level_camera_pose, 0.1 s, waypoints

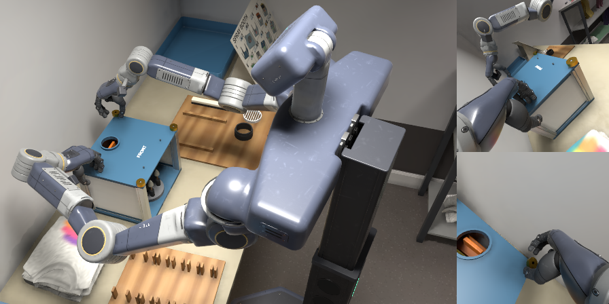R -373 1040 1177, 0 100 0, -99 0 17, 35, tips 15 22 124, 24 72 125, 6 72 126, -10 41 63, -22 40 57. L -391 1049 921, 11 97 19, -53 22 -82, 34, tips 15 -22 124, 21 -71 125, 4 -71 125, -12 -72 121, -27 -73 109. Base. Camera 2055, 0 72 69, 100 0 0
R407760544500600500401500517035t500500500i500500500m500500500r500500500l500500500 L402762480511597519447522418034t500500500i500500500m500500500r500500500l500500500 B500500500

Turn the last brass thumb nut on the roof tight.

R403760543499600500401499517036i499501500r500500502l500500502 L402764480511598517447521418035t500499500i500500499m500499502r500501500
